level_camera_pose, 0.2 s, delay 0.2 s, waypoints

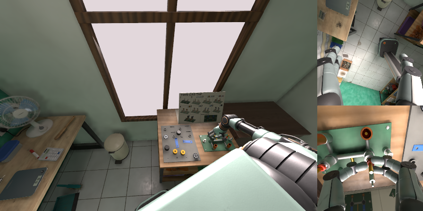R 435 779 399, -7 100 0, -100 -7 0, 6, tips 0 -14 130, 12 10 131, -12 10 131. L -554 340 26, 0 100 2, 90 -1 43, 126, tips 0 75 145, 12 -74 147, -12 -74 147. Base. Head -26 46. Camera 862, 0 72 70, 100 0 0
R609695350493600500400493500006t500500500i500500500m500500500 L362585257500600502590499543126t500500500i500500500m500500500 B500500500 E500500

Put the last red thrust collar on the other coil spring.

R609697350493600500400493500000t500505497i500495497m500495497
